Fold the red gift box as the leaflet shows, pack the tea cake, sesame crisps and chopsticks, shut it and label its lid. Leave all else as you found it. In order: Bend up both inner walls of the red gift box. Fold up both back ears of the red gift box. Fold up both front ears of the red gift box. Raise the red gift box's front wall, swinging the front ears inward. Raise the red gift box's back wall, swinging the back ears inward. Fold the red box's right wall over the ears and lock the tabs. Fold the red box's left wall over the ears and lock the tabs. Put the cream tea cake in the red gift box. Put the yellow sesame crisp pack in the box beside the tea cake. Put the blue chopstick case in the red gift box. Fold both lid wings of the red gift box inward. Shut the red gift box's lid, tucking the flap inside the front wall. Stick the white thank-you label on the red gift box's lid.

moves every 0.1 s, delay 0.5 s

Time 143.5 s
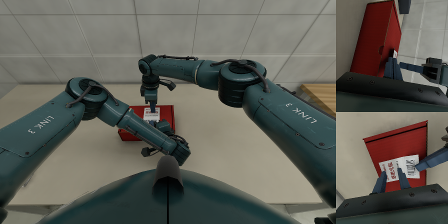C549 R483618359500600500503500400030e538547310 L483618341451533581499407537000e451556311 E500548

L501500498
L506497491e508496500
L509493484e517486501
L504487483e519476502
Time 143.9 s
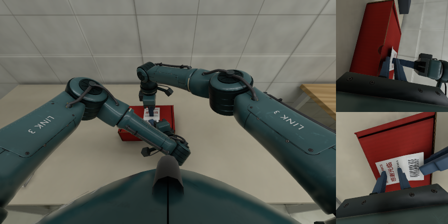C549 R481622359500600500503500400030e536550310 L483618342451533581499407537013e450556312 E500548

R500503499 L493485487500501500500e509473503
R500495495 L478488494500506497500e487473505
R500487489 L466492499500512494500e467472506
R500486478 L456492502499516492500
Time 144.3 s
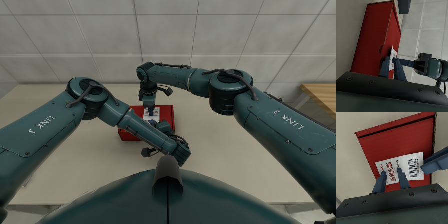C549 R481623359500600500503500400030e536550310 L485617339451533581499407537013e454554312 E500548

R501493468 L452491503497516490527
R501502473 L450491506493511488500e422464489
R501508484 L449491508489506486500e409466475
R500512493 L449491511486501485500e403470458
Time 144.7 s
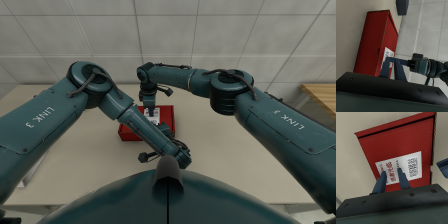C549 R481621357500600500503500400030e539548311 L480612334457534584499407537013e450542313 E500548

R500512497 L450490512483498484500e403475440
R500507500 L451489513482497484500e415484429
R500501500 L453489513483497484500e433493428
R500494500 L462491511486497486500e455500442
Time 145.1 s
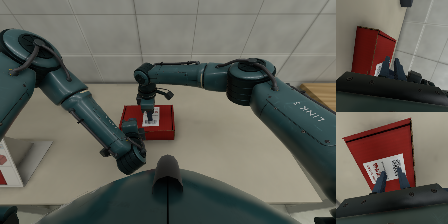C549 R482620347500600500503500400030e547546312 L459608337480544587493410544014e419528309 E500548

R501486500 L474493508490498489500e474504461
R505476500500502500500 L487496504495499494500e489501481
R512469499500505500510e516478503 L495499501498500498500e496501493
R527470497500511500500e531476504
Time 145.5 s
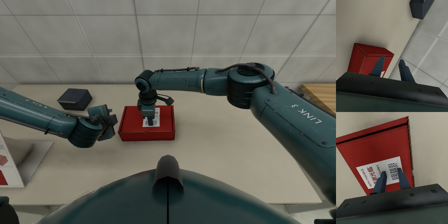C549 R482623346500600500503500400030e546547312 L438604342491567574474427563040e384520282 E500548

R540475495500516500500e542478502
R547479494500518500500e547481499
R549480494499519500500
R549480494499520500500
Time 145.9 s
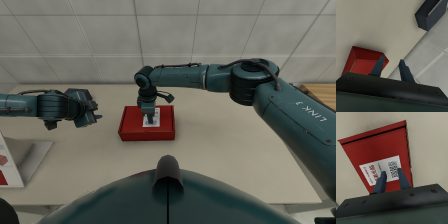C549 R483616345500600500501500400030e550541313 L428601345499576565463439571040e377521271 E500548

R547482494499519499500
R538486495500515499500
R526490496500510500500
R514495498499505500500e512494495
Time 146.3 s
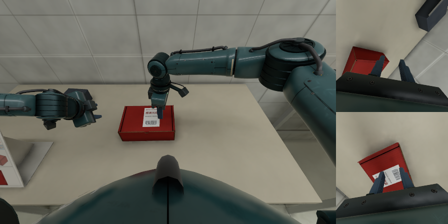C549 R499606343500600501478501402040e570533313 L428601345499576564464440571040e376521271 E500548

R505498500
hold
hold
hold
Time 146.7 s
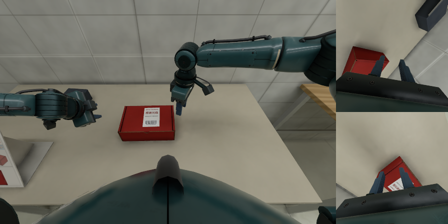C549 R517599341500600501455501411040e585529308 L428601345498576564464440571040e376521271 E500548

hold
hold
hold
hold
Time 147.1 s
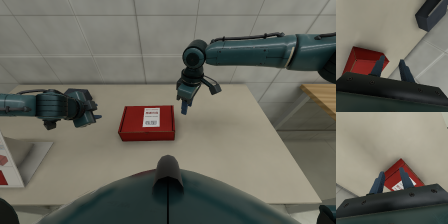C549 R520598341500600500453500412040e586528308 L428602345498577564464440571040e377521271 E500548

hold
hold
hold
hold
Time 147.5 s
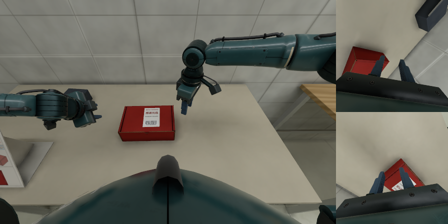C549 R519598341500600500453500412040e586528308 L428602345498576564464440571040e377521271 E500548

hold
hold
hold
hold
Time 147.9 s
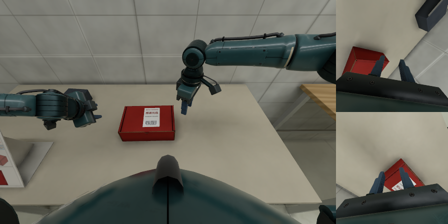C549 R519598341500600500453500412040e586528308 L428602345498576564464440571040e377521271 E500548

done
